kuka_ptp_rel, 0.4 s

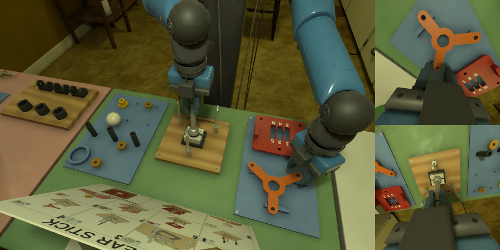R joints -37 2 97 0 -99 37, 372 6 156, 0 0 -100, 0 -100 0, 14. L joints 14 3 77 0 -80 -67, 431 302 52, 0 0 -100, -80 -60 0, 38. Torso joints 830. Base. Camera 738 123 558, -59 -22 -77, -28 96 -6

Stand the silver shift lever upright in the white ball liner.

R: PTP_REL {A1 0.15, A2 -0.46, A3 -0.24, A4 0.29, A5 1.07, A6 -0.11}
R: GRIP(7.1)
L: PTP_REL {A1 0.01, A2 0.03, A3 -0.05, A4 0.01, A5 0.01, A6 -0.01}
